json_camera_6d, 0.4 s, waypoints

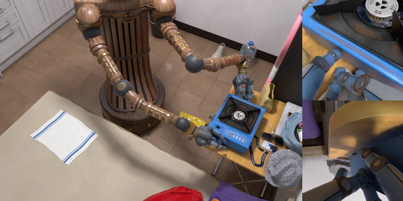R 410 265 1699, 83 46 33, 54 -81 -24, 0, tips 0 26 162, 28 2 189, -5 31 189, -32 4 190. L 613 0 1874, 6 100 7, -71 9 -70, 0, tips 0 -25 163, 32 -11 189, -1 -34 190, -31 -11 189. Camera 1810, 0 -61 -79
{"right": {"position": [0.410, 0.265, 1.699], "rotation": [-0.160, -0.376, 0.913, 0.541, -0.806, -0.238], "gripper": 0.000, "thumb": [0.000, 0.026, 0.162], "index": [0.028, 0.002, 0.189], "middle": [-0.005, 0.031, 0.189], "ring": [-0.032, 0.004, 0.190]}, "left": {"position": [0.613, 0.000, 1.874], "rotation": [0.699, 0.005, -0.715, -0.713, 0.092, -0.696], "gripper": 0.000, "thumb": [0.000, -0.025, 0.163], "index": [0.032, -0.011, 0.189], "middle": [-0.001, -0.034, 0.190], "ring": [-0.031, -0.011, 0.189]}}

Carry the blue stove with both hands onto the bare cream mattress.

{"right": {"position": [0.423, 0.251, 1.710], "rotation": [-0.168, -0.376, 0.911, 0.536, -0.811, -0.236], "gripper": 0.000, "thumb": [0.000, 0.026, 0.161], "index": [0.035, 0.006, 0.190], "middle": [0.000, 0.032, 0.189], "ring": [-0.032, 0.003, 0.189]}, "left": {"position": [0.602, 0.016, 1.864], "rotation": [0.698, 0.007, -0.716, -0.715, 0.071, -0.696], "gripper": 0.000, "thumb": [0.000, -0.027, 0.161], "index": [0.032, -0.002, 0.190], "middle": [-0.001, -0.032, 0.189], "ring": [-0.032, -0.002, 0.189]}}
